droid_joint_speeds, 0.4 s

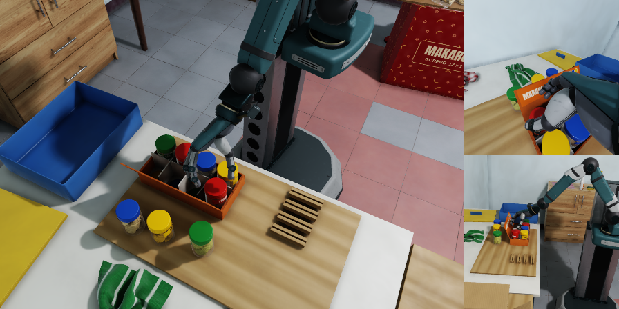R joints 89 29 113 -10 56, 103 -616 925, 50 -37 -78, -66 -75 -6, 64, tips 15 8 124, 21 86 125, 4 87 126. Torso joints 578. Base. Camera 429 -975 1632, -37 49 -79, 79 61 0

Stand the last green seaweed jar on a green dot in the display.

[-0.09, 0.22, -0.91, 1.03, -0.35, 0.32, 0.000, 0.000, 0.000, 0.000, 0.000, 0.000, 0.000, 0.000, 0.000, 0.000, 0.000, 0.000, 0.000]
